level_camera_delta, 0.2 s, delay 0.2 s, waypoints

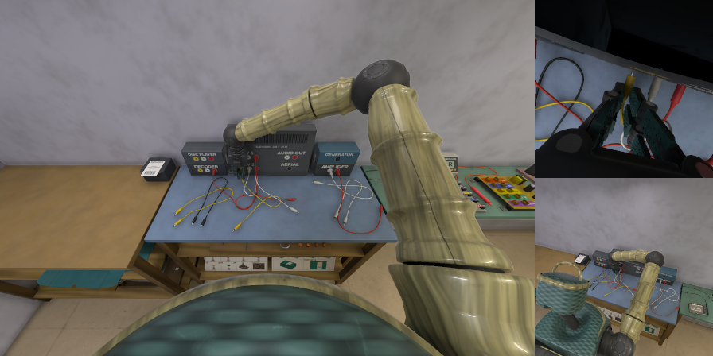R -129 615 629, 0 99 11, 100 0 1, 11. Base. Head 0 46. Camera 682, 0 72 70, 100 0 0

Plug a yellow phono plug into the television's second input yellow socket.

R500500502500499501489 B500500500 E498499
